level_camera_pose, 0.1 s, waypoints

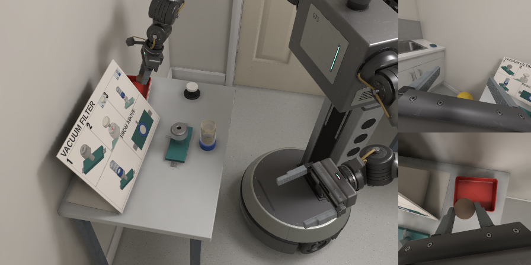R -195 1014 1110, -35 93 -9, -23 0 97, 46. L 227 769 439, -92 18 -35, -34 7 94, 110. Base. Camera 1133, 1 77 64, 100 -2 0
R451754527465593491477500597046 L557692360408518465466507594110 B500500500

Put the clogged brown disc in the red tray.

R446759535464593493480500598036 B500500501
